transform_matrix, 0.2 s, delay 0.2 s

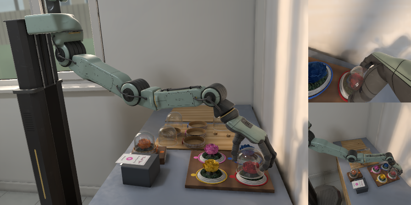R 865 -296 82, 0 0 -100, 94 -35 0, 85, tips 20 -1 149, 27 103 150, 6 105 150, -16 98 145. Base. Camera 750 -1186 550, -22 94 -27, 97 21 -8
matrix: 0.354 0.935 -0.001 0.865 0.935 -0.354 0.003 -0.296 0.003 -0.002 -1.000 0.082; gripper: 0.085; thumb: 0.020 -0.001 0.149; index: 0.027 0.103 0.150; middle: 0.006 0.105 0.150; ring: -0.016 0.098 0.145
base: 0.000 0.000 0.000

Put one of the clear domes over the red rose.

matrix: 0.354 0.935 0.001 0.866 0.935 -0.354 0.002 -0.296 0.002 0.000 -1.000 0.079; gripper: 0.070; thumb: 0.020 0.004 0.150; index: 0.026 0.098 0.150; middle: 0.006 0.104 0.150
base: 0.000 0.000 0.001
